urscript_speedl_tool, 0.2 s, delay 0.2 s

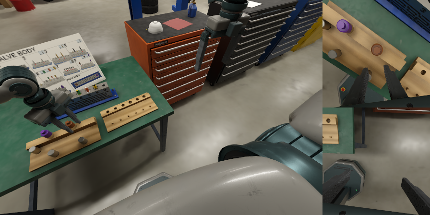R 211 296 447, 0 100 0, 92 0 39, 128. L -395 486 258, -1 100 1, 30 0 95, 38. Base. Camera 584, 0 80 60, 100 0 0

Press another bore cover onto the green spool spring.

speedl(in_tool([0.000, 0.000, 0.000, 0.00, 0.00, 0.00]), a=5) # right
rq_move(0) # right
speedl(in_tool([-0.028, -0.028, 0.014, 0.00, 0.00, 0.00]), a=5) # left
rq_move(178) # left
set_base([0.000, 0.000, 0.00])
